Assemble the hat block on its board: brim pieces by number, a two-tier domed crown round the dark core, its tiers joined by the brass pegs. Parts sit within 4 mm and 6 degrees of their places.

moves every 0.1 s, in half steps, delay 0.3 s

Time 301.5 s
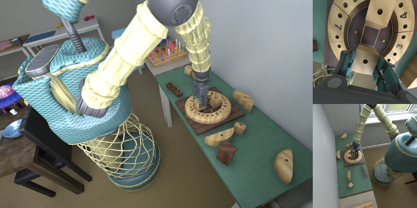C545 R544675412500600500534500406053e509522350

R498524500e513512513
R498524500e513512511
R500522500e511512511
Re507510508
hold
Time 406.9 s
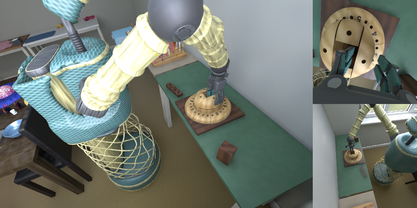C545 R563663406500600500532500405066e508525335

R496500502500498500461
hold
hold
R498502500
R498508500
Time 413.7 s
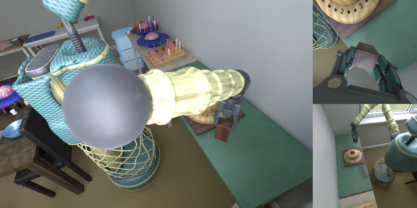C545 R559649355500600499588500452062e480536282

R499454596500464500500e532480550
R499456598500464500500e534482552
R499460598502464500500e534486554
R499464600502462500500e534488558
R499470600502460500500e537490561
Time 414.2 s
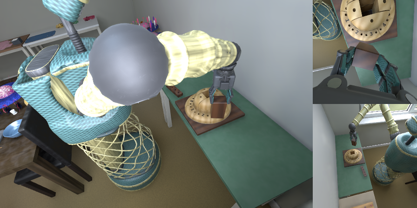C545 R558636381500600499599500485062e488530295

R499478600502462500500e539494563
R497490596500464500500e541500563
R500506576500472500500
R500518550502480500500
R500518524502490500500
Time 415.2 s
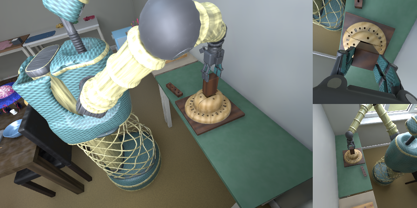C545 R558633418500600500594500534062e504528322

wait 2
R496504502500498500500
R496512504
R496516504498500500500
R498520502
R500530502
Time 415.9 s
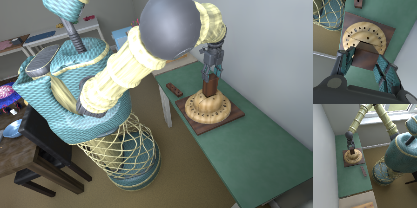C545 R558633418500600500594500534062e505528322

R498540500e518518505
R500546500
R500548500
R498548500
R498546502
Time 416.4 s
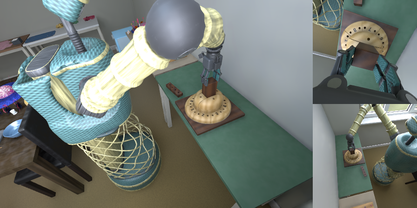C545 R558641418500600499594500534062e508530324

R500546500e519520511
R500546500e521522506
R500538500e517518507
R498526502
R498512502
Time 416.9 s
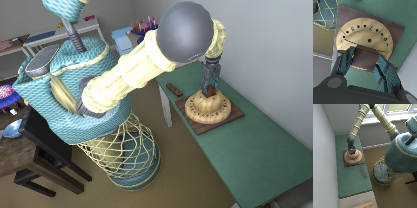C545 R558655418500600499594500534062e513535327

R498502502
hold
hold
R498498500500500500510
R498498500500500500506
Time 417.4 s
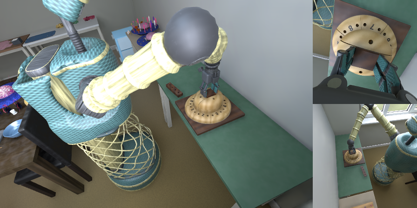C545 R558662418500600499594500534062e515537329

hold
hold
hold
R500500502
hold
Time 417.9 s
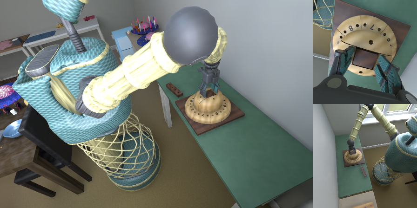C545 R557662418500600499594500534069e515537329

hold
R500500500
R500494500
R500484500
R500464500500500500540
R498444500500500500540
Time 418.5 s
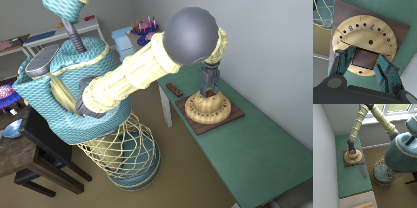C545 R557662418500600499594500534069e515537329

R498432500500500500540e476480480
R500430500500500500530
R502440500
R500454502
R498472502
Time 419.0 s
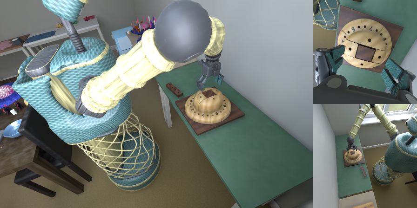C545 R557648418500600499594500534112e511533326

R500484500
R500494500
R500498500
R500498502
hold
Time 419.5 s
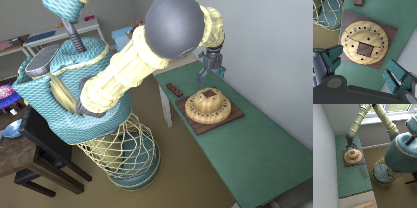C545 R558639418500600499594500534112e507529324

hold
hold
hold
hold
hold
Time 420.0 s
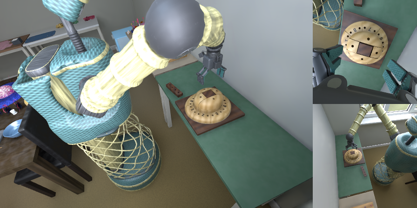C545 R558639418500600499594500534112e507529324

hold
hold
hold
hold
hold
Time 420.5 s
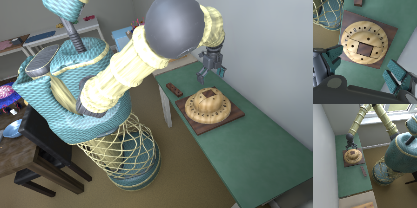C545 R558639418500600499594500534112e507529324

done
